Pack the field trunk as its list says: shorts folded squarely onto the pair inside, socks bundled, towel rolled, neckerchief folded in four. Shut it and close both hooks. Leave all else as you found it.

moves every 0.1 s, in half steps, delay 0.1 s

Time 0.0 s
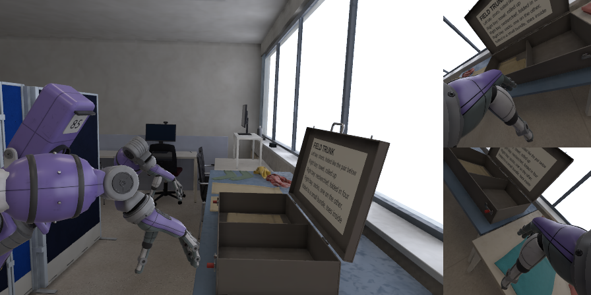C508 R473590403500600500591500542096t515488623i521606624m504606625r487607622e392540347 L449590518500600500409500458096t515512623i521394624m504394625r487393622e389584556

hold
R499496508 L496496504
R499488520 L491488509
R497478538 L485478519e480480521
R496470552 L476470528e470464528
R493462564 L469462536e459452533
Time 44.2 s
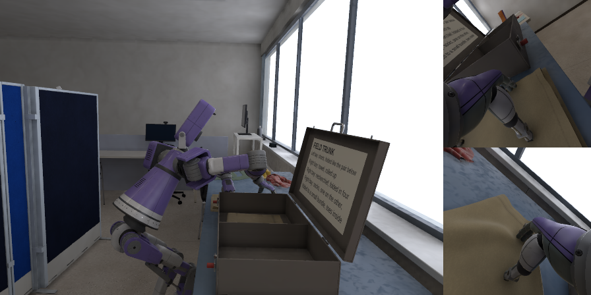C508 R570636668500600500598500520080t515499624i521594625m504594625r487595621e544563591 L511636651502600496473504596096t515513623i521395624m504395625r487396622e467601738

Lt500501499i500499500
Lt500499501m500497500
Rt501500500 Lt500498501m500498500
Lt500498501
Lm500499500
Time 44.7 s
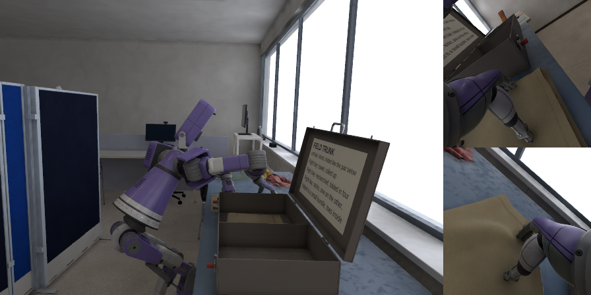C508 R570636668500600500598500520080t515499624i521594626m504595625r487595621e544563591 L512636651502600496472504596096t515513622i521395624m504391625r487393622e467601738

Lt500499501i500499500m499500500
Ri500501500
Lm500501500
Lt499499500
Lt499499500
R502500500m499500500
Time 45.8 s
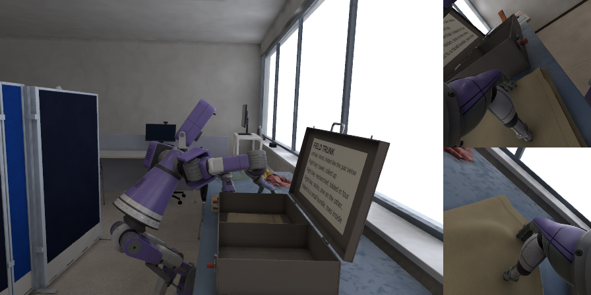C508 R570636668499600500598501520080t515499624i522594625m503595625r487595621e544563591 L512636651502600496472504596096t515513623i521394624m504393625r487393622e467602738

R514500501i499500501 Lt501497501
R516500501t499500500
R520500501 Lt501496501
R522500500 Lt501495501
R522502500
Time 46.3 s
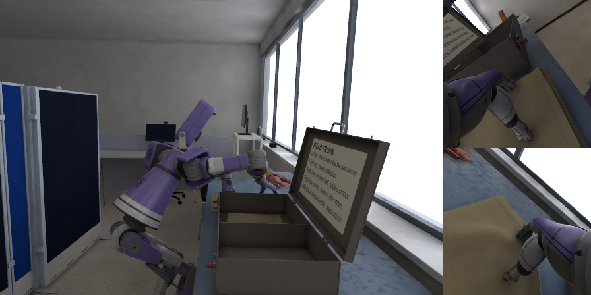C508 R574636668499600500598501520080t515499624i521595626m504594625r487595621e544563591 L512636651502600496472504596096t515511623i521394624m504393625r487393622e467602738

R524502500
R524500502 Lt500499500m501501501
R524500500
R522500500
R522500498r500501500
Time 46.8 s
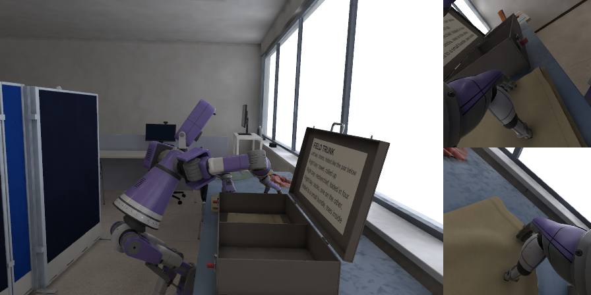C508 R580636668499600500598501520080t515499624i521594626m504594625r488594622e544563592 L512636651502600496472504596096t515509623i521394624m504394626r487393622e467602738

R523502494
R521502489 Lm500500499
R517502485r500502500
R513500481 Lm499500499
R510500479
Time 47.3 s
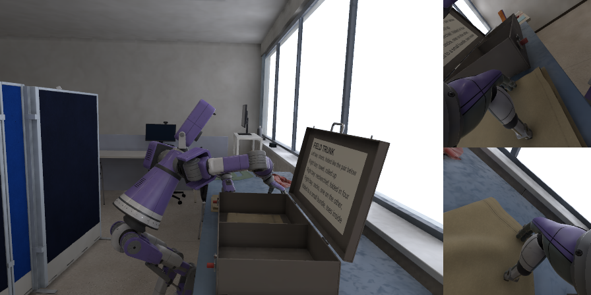C508 R585636666499600500598501520080t515499624i521594626m504594625r488595622e544563591 L512636651502600496472504596096t515509623i521394624m505394625r487393622e467602738

R508502478
R507502480 Lm500499500
R505500484m499501500r499501500
R505500488 Lt501498500
R503500492i500500499r499500500
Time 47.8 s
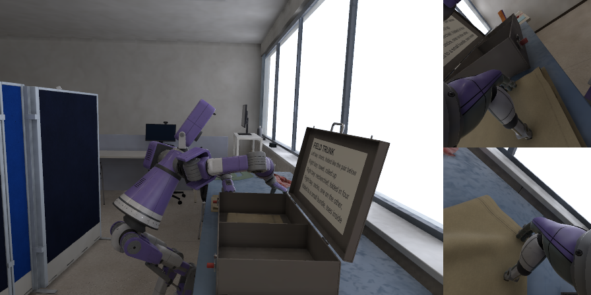C508 R587636661499600500598501520080t515499624i521594626m504594625r488596622e543564587 L512636651502600496473504596096t515509623i521394624m504394625r487393622e467602738

R502500496r500499500
Lt501498501m500500501
hold
hold
hold
R500502500 Lt501499500
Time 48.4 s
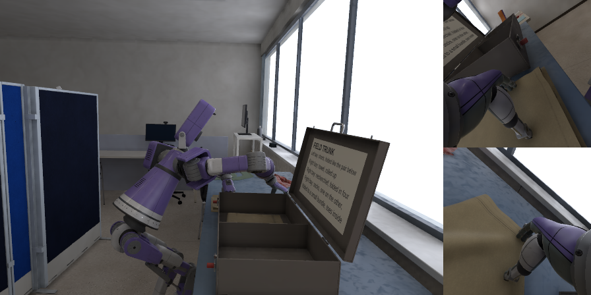C508 R587636660499600500598501520080t515499624i521594625m504594625r487595622e543564586 L512636651502600496473504596096t515509623i521394624m504394626r487393622e467602738

hold
hold
Ri500500501 Lm500500499
Rm500500501
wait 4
Rm500500499 Lt502499501
hold
hold
hold
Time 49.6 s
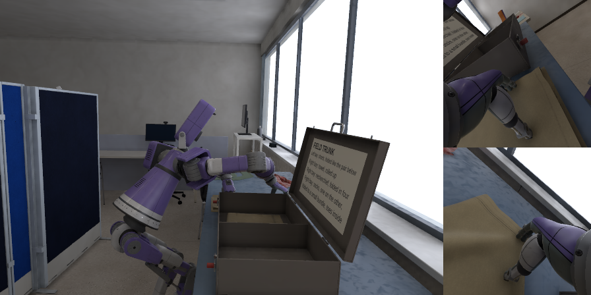C508 R587636660499600500598501520080t515499624i521594626m504594625r487595622e543564586 L512636651502600496473504596096t516509623i521394624m504394625r487393622e467602738

Ri500501499m501501500
Lt501499500
hold
hold
hold
Rm499500500
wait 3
Ri500500501
hold
Rm500500501
hold
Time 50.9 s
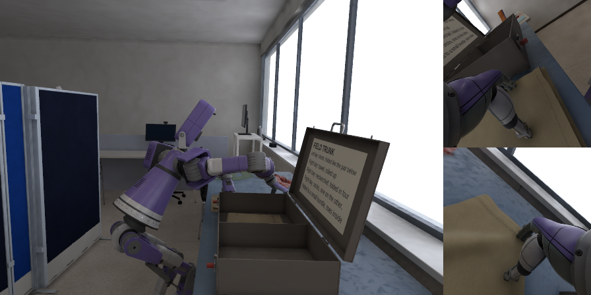C508 R587636660499600500598501520080t515499624i521594626m504594626r487595622e543564586 L512636651502600496473504596096t516509623i521394624m504394625r487393622e467601738

hold
hold
hold
hold
Ri500500499m500500499
hold
hold
Rm499501500
hold
hold
hold
hold
hold
hold
Ri500500501
Rm501500500
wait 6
Ri500501499
hold
hold
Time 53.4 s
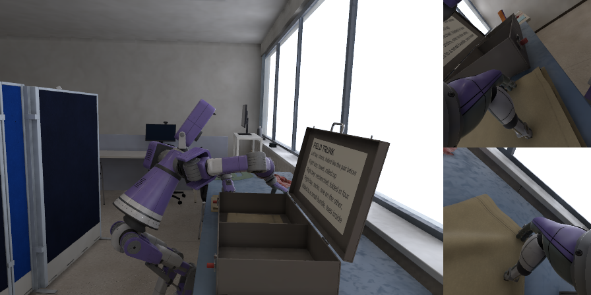C508 R587636660499600500598501520080t515499624i521594626m504594625r487595622e543564586 L512636651502600496473504596096t516509623i521394624m504394625r487393622e467601738

hold
Rm499500500
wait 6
Ri500500501
hold
R500498500 L500500500t501500499
R500488500m500500501 L500490502
R500476500 L500476504
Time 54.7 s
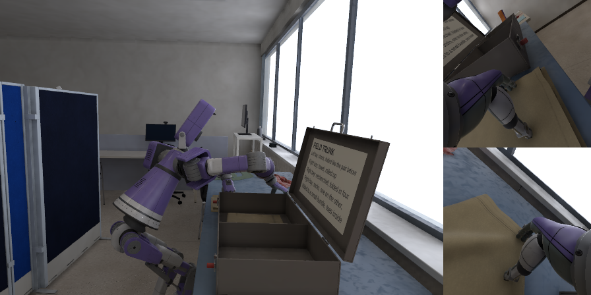C508 R587636660499600500598501520080t515499624i521594626m504594625r487595622e543564586 L512636651502600496473504596096t515509623i521394624m504394625r487393622e467601738

R500458500 L499458508t500501500
R500444500i500500499e494484494 L501444514t499503501
R494436506m500500499e494482496 L502436524t499503501
R487434511t500503500m500499499r500498500e494478500 L504434534500498502500t499493501i500506501m500503500r500502500
R483448517500498500500i500499500m500500499r500497500 L503450538500492502500t500491501i500512501m500509500r500508500
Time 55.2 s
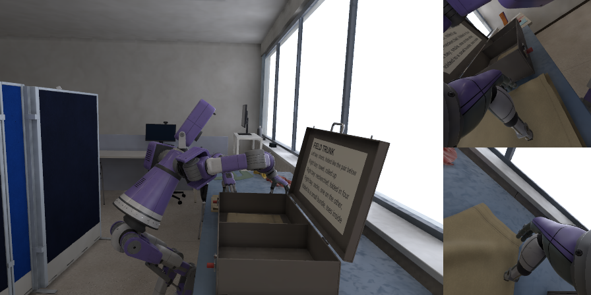C508 R587624660499600500598501519080t515499624i521594625m504594626r487595622e541560584 L512625654502600496472504596096t515512623i521394624m504394625r487393622e467595740

R483468517500494498500t501511501i500494501m500498500 L503470536500484502500i500508501m500513501r500511500
R487484515498492500500t500501500i500498500 L504484530500476500500t500494500i500505500m500511500r500511500
R489488513500490500500i500499500 L504490528500470500500t500495500i500504500m500505500r500504500
R487490513500488500500 L506490534500468502500t500495501i500503500m500499500r500503500
R483490513500488500500 L507486547502468502500t500486500i500508500m500503500
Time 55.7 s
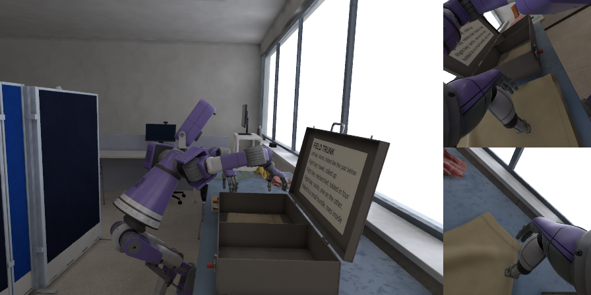C508 R583615664500600500597500525073t515504625i521591625m504592625r487592622e541557585 L513617663502600496457504590078t515500624i521406625m504407625r487406622e463590746

R481488519500488500500t500499500 L506484553502468500500t499500500i500501500m500501500
R478486522500490500500 L506484551500468500500
R478484522500490500500 L506486551500468502500t500507500
R476486520500490500500 L506486551500468502500
R476486520500488500500 L508484551502468500500
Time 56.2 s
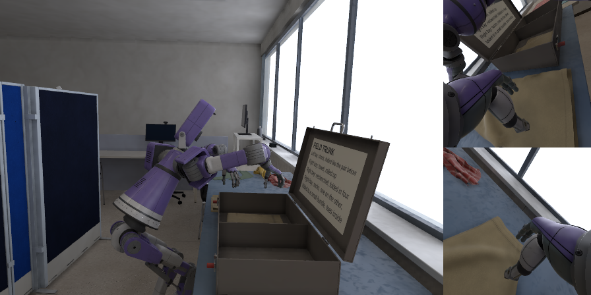C508 R578612669500600500594500535075t515502624i521592625m504592625r487592622e540555586 L515613676502600497432503573074t515498625i521409625m504408625r487407622e454587752

R478486522500488500500 L508484551502468500500e470478520
R478484522500490500500 L508484553500468500500
R476486522500490500500 L506486553500468502500
R476486522500488500500 L506486551500468502500
R476486522500488500500 L506484551502468500500
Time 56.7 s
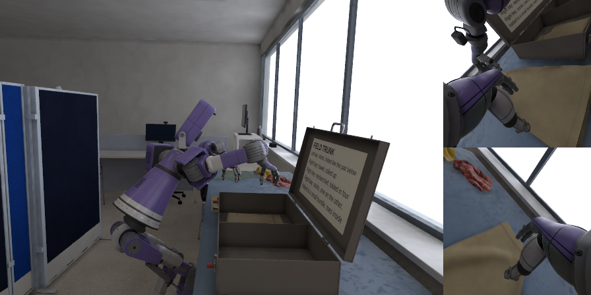C508 R572608675500600500590500544075t515502624i521592625m504592625r487592622e540552589 L517609690502600497414503550075t515499625i521409625m504408625r487407622e447583757

R478486520500490500500 L506484549502470500500
R478486520500490500500 L506484551500468500500
R476484522500488500500 L508486553500468502500
R476484522500488500500 L508486553502468502500
R476484522502490500500e501496512 L508484551502468500500
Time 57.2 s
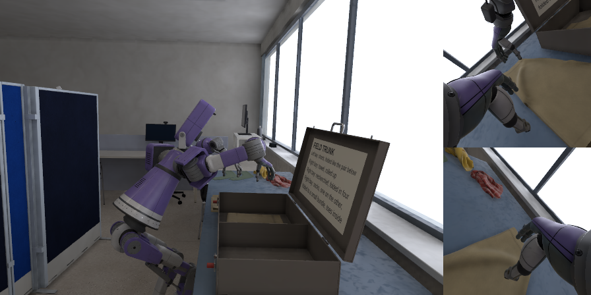C508 R566604681501600499585500553075t515502624i521592625m504592625r487592622e540549592 L518605703501600498403502523075t515499625i521409625m504408625r487407622e442580759

R478486520502490500500e503502510 L506486551500468500500
R478488520500490500500e501496512 L506486551500468500500
R478488520500488502500 L506486551502468502500
R476484522500488502500 L506484551502470502500
R476484522500490500500 L508484553500468500500
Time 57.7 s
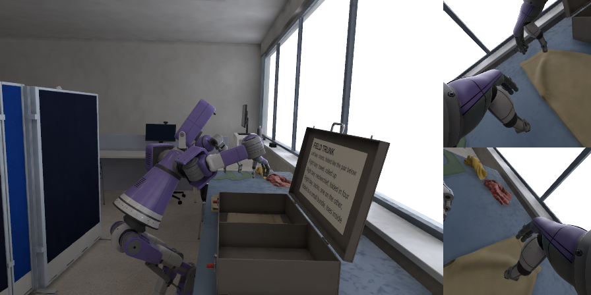C508 R560601687500600500579500561075t515502624i521592625m504592625r487592622e540548595 L520601717501600499400501494075t515499625i521409625m504408625r487407622e439577760

R476486522500490500500 L506486551500468500500
R478486520500488500500 L506486551502468500500
R481486519500490500500 L507486545502472500500
R483488515500492500500 L505488536500478502500
R487492513500494500500 L504490528500482502500
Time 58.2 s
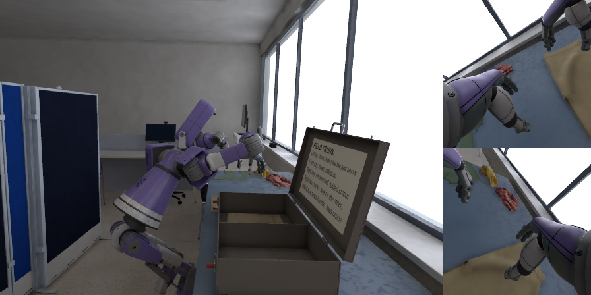C508 R554597692500600500573500569075t515502624i521592625m504592625r487592622e539545599 L522597730501600499406500466075t515499625i521409625m504408625r487407622e438574760

R491496509500496500500 L503494518502488500500
L501498510
L500500502500498500500e498492500
L500500500
hold
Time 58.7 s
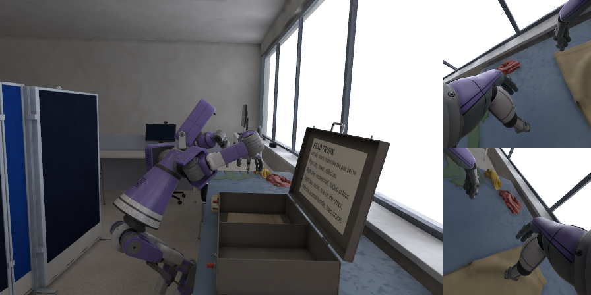C508 R552596694500600500570500571075t515502624i521592625m504592625r487592622e539544601 L523595735500600499410500457075t515499625i521409625m504408625r487407622e438572760

R500500500
B499503495
B497508485
B494514473
B492520461
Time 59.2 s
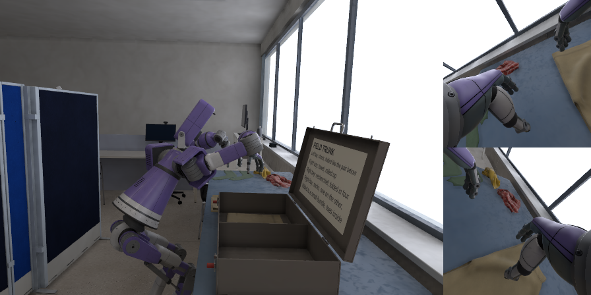C508 R552596692500600500572500569075t515502624i521592625m504592625r487592622e537544600 L524595733500600499409500459075t515499625i521409625m504408625r487407622e439572760

B490526451
B489530443
B487534436
B487536433
B486538429
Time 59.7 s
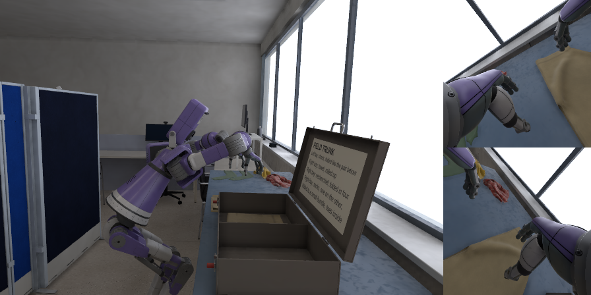C508 R548596675500600500585500553075t515502624i521592625m504592625r487592622e517544588 L529595721500600499402500478075t515499625i521409625m504408625r487407622e450572764

B486537429
B487536430
B488533436
B489530442
B489527448
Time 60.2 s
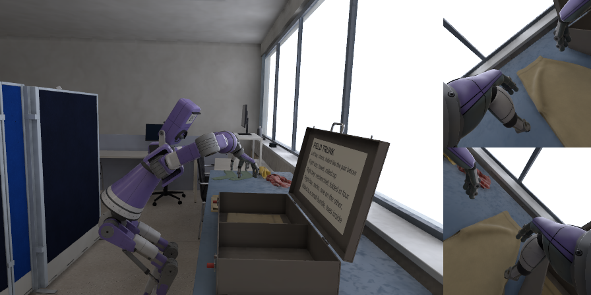C508 R538596654500600500595500530075t515502624i521592625m504592625r487592622e486544578 L531595704500600499400500503075t515499625i521409625m504408625r487407622e466572765

B491522458
B493516469
B496510481
B499504492
hold
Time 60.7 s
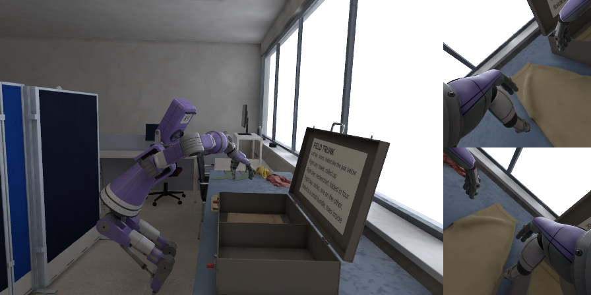C508 R531595646500600500598500518075t515502624i521592625m504592625r487592622e468544576 L530595696500600499401500515075t515499625i521409625m504408625r487407622e475572764

hold
hold
hold
R502510500 L502510500
R506522500 L506522498
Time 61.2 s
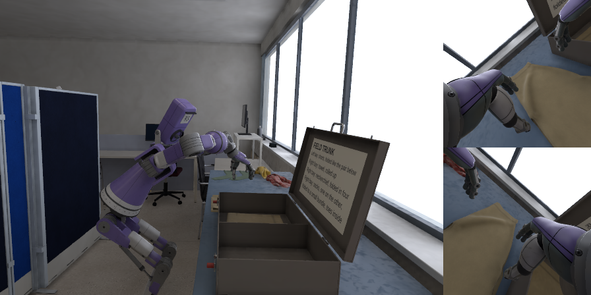C508 R532596646500600500598500519075t515502624i521592625m504592625r487592622e468544576 L531595696500600499401500515075t515499625i521409625m504408625r487407622e475572764

R512534501 L512534499
R514542503 L514542497
R516550503 L516550497
R518554503 L518556497
R520558501 L520560497
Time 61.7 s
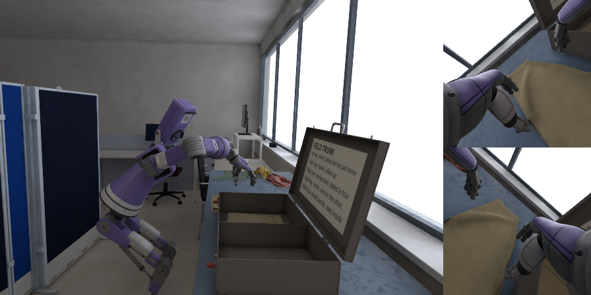C508 R535606646500600500598500518075t515502624i521592625m504592625r487592622e471547577 L534606695500600499401500515075t515499625i521409625m504408625r487407622e476577764

R518558501 L518558497
R516558501e518532505 L516558497e500522498
R512560503 L512558497
R508560503 L508560499
R504558500 L504560498
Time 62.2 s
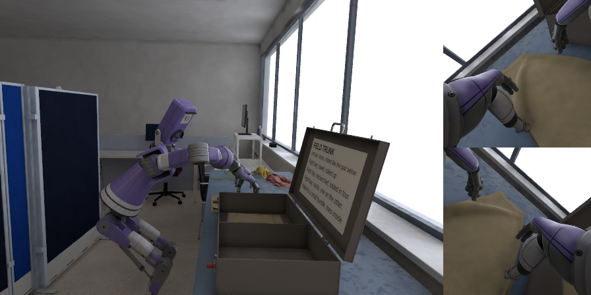C508 R539622647500600499598500519075t515502624i521592625m504592625r487592622e476555579 L538622694499600499401500515075t515499625i521409625m504408625r487407622e476584763

R502552500 L502554500
R500546500 L500546500
R500534500 L500534500
R500520500 L500520500
R500512500 L500510500
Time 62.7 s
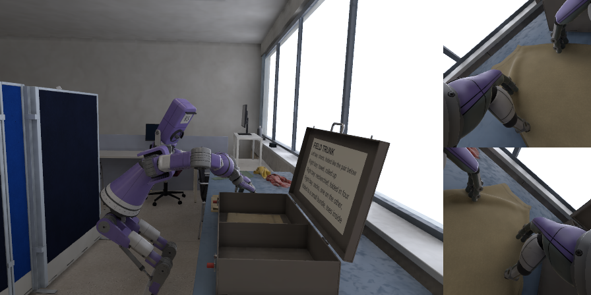C508 R540634647500600500598500518075t515502624i521592625m504592625r487592622e478560581 L539634694500600499401500515075t515499625i521409625m504408625r487407622e475591763

R500504500
hold
hold
R500502500 L500502500
R500506500 L500504500
R500508500 L500508500502500500500
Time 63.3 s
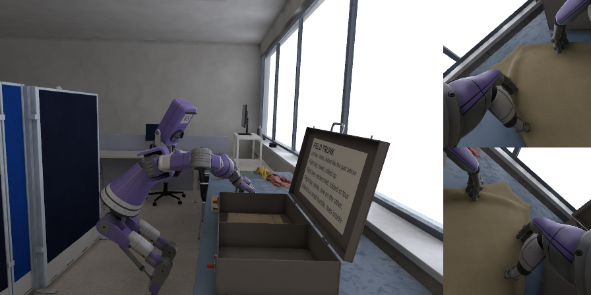C508 R540635647500600500598500518075t515502624i521592625m504592625r487592622e479561581 L539635694500600499401500515075t515499625i521409625m504408625r487407622e475591763

R500508500 L500510500
R500510500 L500510500
R500510500 L500510500
R500510500 L500510500
R500510500r500501500 L500510500r500501500
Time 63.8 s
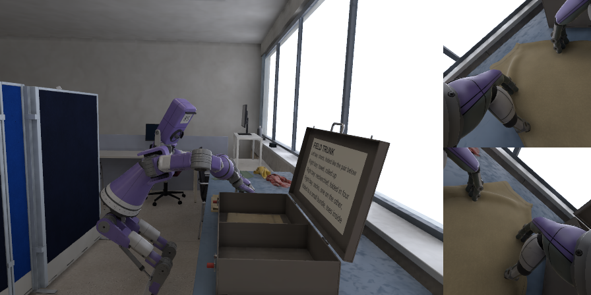C508 R540637647501600500598499518075t515502624i521592625m504592625r487592622e479562581 L539636694500600500401500515075t515499625i521409625m504408625r487407622e475592763

R500510500
R500510498 L500510500t500499500
hold
R500512498m501500500 Li500499500m500500501r500501499
Rr501502500 Lt500499499
Lt500498499
R500510500 L500512500
Rm500499501 Lr500500501
Rt500504500i500498500r499495500 Lt500497501i500501500m501502501r500501501
Rt500512500i500494500m500496500r499494500
Rt501520500i500489501m500494500r499494500 L500510500i500501500
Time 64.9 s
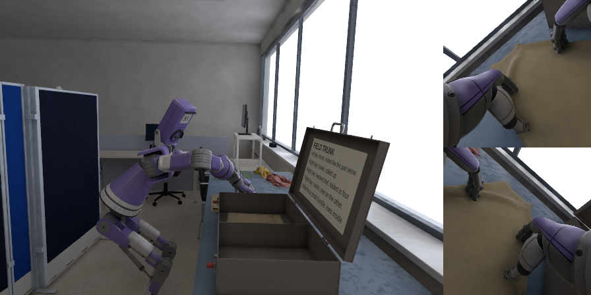C508 R540637647501600499598499518075t515502624i521591625m504592625r488592622e479562581 L539637694501600500401501515074t515498624i521408625m504408625r487408622e475593763

R500512498t501520499i500489500m500493499r500495500 Li500501500
Rt501517499i500490500m500493500r500494500 Lt500495500i500502500m500501500r500505500
Rt501509499m500493500r500493500 Lt500485500i500508500m500504499r500506500
Ri500494499m500494500r500491500 Lt501476499i500513500m500507499
R498510500t500501500m500495500r500492500 Lt501476498i500514500m500508500r500505500
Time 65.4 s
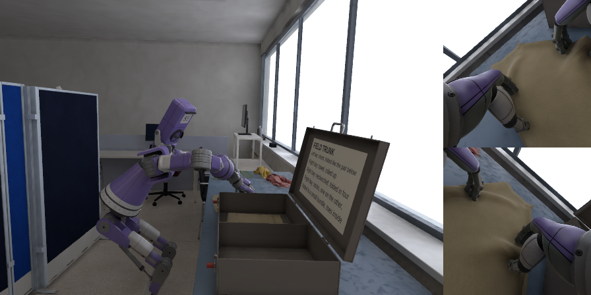C508 R540637647501600500598499519046t515521624i521581626m504583625r487583622e479562581 L539637694501600500401501515069t515494624i521411625m504410625r487412622e475593763

Rt500499500i500497500r500495500 Li500512500m500508500r500507500
Rt500494501i500502501m500501501r500502500 Lt501492499i500509499m500508500r500510500
Rt500489501i500507501m500505501r500508500 Lt500499500i500508499m500507500r500510500
Rt500487501i500508500m500506501r500510500 Lt500502500i500506499m500506500r500508500
Rt500488500i500508499m500506500r500507500 Lt500503500r500507500
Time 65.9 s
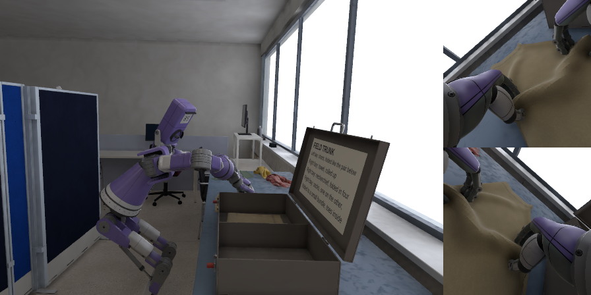C508 R540637647501600500598499519046t515518624i521579626m504580625r488579622e479562581 L539637694501600500401501515035t516473623i521424625m504422625r488423622e475593763

Rt500490500i500506500m500505500 L498512502t499503501
Rt500492500i500505500 Lt499504501i500501500
Li500500501
Rt501505500i500498500m500500501r500495500 Lt500505501i500499501m500500501r500501500
R500512498t501517499i500491500m500496500 Lt500509501i500496501m500496501r500495500
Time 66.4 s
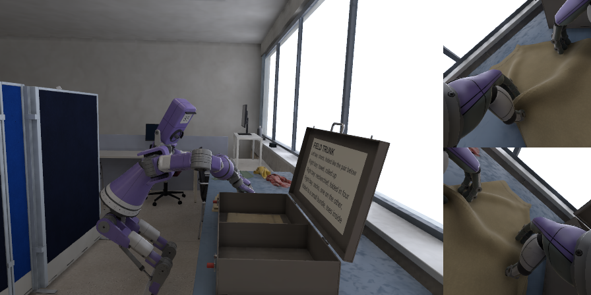C508 R540637647501600500598499519066t515506624i521587625m504586625r487586622e479562581 L539637694501600500401501515035t515475623i521426625m504425624r488428622e475593763

Rt502530496i500484499m500492499r500495500 Lt500513501i500492500m500493501r500489500
Rt503535493i500481498m500490499 Lt500513500i500490500m500492500r500488500
Rt502523495m500491499r500494500 L500512502t500512500i500491500m500492500r500490499
Rt500506499m500493500r500491500 Lt500510500i500492500m500494500r500493499
Rt499496503i500495500m500495501r500489500 Lt500508500m500495500
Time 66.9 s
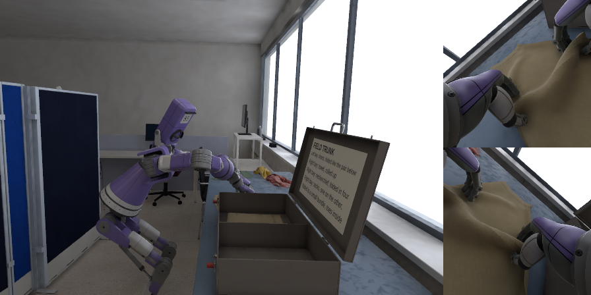C508 R540637647501600500598499519020t517538619i521571624m504576624r488580622e479562581 L539637694501600500401501515054t515487624i521419625m504418625r488416622e475593763

Rt499493503i500498500r500492500 L500510502i500495500m501496501r500499500
R498512498t499493503i500499501r500494500 Lr500502500
Rt499494502m500499501r500495500 Lt500502501
Rt499494502i500500501m500500501r500498500 Lt500498500i500500501m500499500r500505500
Rt499489502i500505501m500504501r500505500 Lt500484500i500508500m500503500r500506500
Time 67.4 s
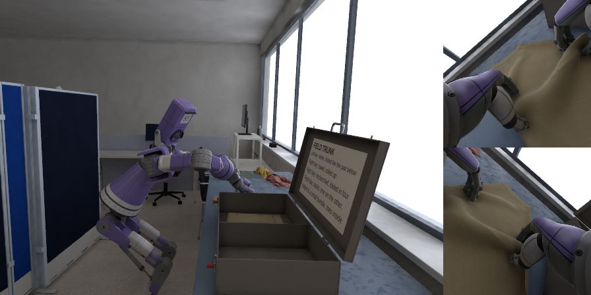C508 R540637647502600500598499519022t516533623i521569625m504571624r488568622e479563581 L539637694501600500401501515065t515494624i521414625m504414625r488414621e475593763

Rt499482502i500511501m500509501r500511500 Lt502470496i499516499m500508499
Rt499481501i500512500m500510500r500512500 Lt503459491i499523497m500511499
R498512498t500482500i500512500m500509500r500510500 Lt503469492i499520497m500512499r500505500
Rt500485500i500509500m500507500 L500512502t501488497m500510500r500509500
Rt500488500i500507500 Lt499504502i500505499r500512500
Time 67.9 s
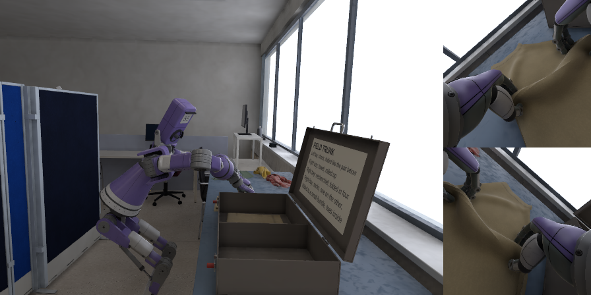C508 R540637647501600500598499519047t515518624i521579625m504580625r488580622e479562581 L539637694501600500401501515014t517458618i520432624m504425624r488421621e475593763

Rt500491500 Lt498508504i500502501r500510500
Rt500502501i500501500m500501501r500496500 Lt498509504i500500501m500502501r500505500
Rt501515500i500493500m500497500r500495500 Lt499514503i500494501m500496501r500497501
Rt502529496i500486499m500493499 Lt499520503i501487501m500491501r500490500
R500512500t503540490i500479497m500490498 Lt499521502i501485501m500490501r500488500
